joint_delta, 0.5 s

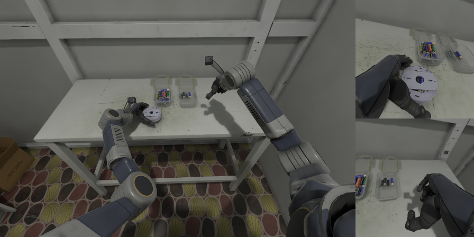R joints 42 60 -54 85 31 -78 67, 649 -254 170, 27 35 -89, 80 -60 1, 31, tips 15 15 108, 16 79 109, 6 43 74, -10 40 66, -21 39 60. L joints -32 52 61 56 7 -56 -6, 693 25 35, 12 -73 -68, -99 -17 1, 96, tips 15 22 118, 21 -115 119, 3 -115 120, -13 -114 117, -27 -108 100. Torso joints 576. Camera 114 -15 598, 68 -12 -72, -17 -98 0

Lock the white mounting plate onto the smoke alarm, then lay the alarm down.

R500501501500501499500499t500500500i500501501m500500500r500500500l500500500 L494528497551466442529500t499499500i500500500m500499500r500498499l499496497 T499
